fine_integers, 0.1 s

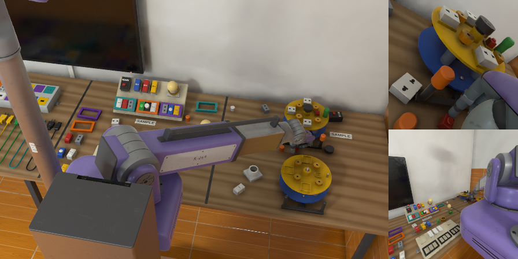R 569 -487 26, 0 0 -100, 88 -47 0, 11, tips 15 26 122, 15 69 123, 6 37 87, -8 31 79, -18 32 70. Base. Camera -623 -305 1312, 68 13 -72, 19 -98 0
56883,-48674,2589,26957,16120,58,1136,1488,2635,12226,1532,6889,12291,603,3653,8659,-849,3116,7853,-1786,3209,7001,0,0,0

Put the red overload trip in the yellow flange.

57029,-48784,2616,26960,16128,45,1107,1491,2642,12227,1526,6922,12294,599,3577,8705,-858,3069,7823,-1777,3241,6960,-1,6,2
